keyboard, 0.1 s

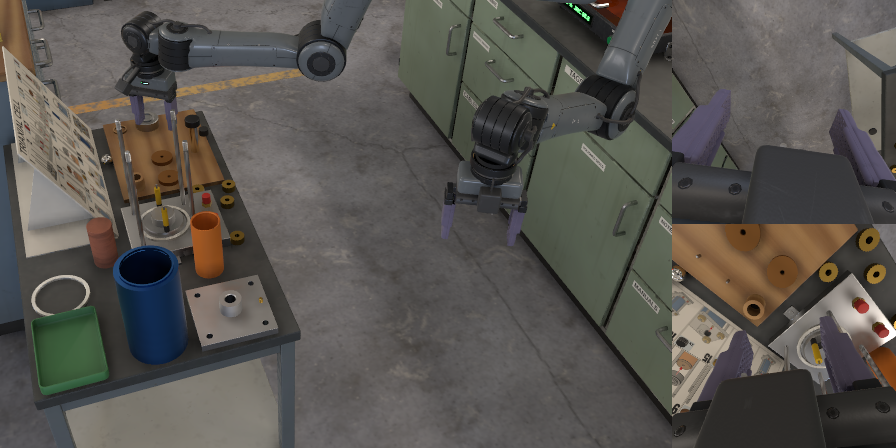R -353 998 1421, 0 100 0, 97 0 -24, 64. L 262 853 933, 0 100 0, -99 0 11, 94. Base. Camera 1191, 3 67 74, 100 -4 0

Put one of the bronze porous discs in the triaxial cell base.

R> d2 f22 w4 q1
